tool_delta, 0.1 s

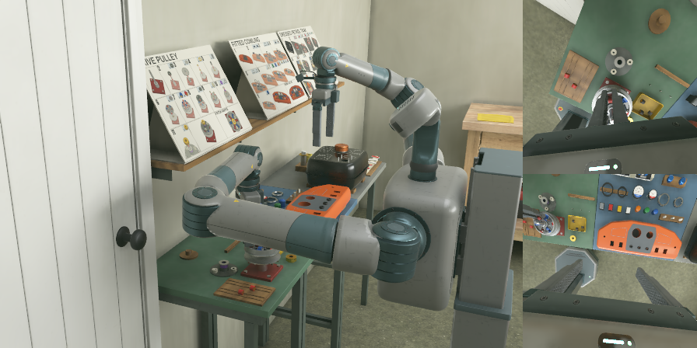R 206 478 1846, 0 100 0, 40 0 92, 128. L -37 723 1567, 0 100 0, -25 0 97, 11. Camera 1632, 0 31 95, 100 0 0

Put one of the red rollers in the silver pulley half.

R500500500500500500500 L500500502500500500490
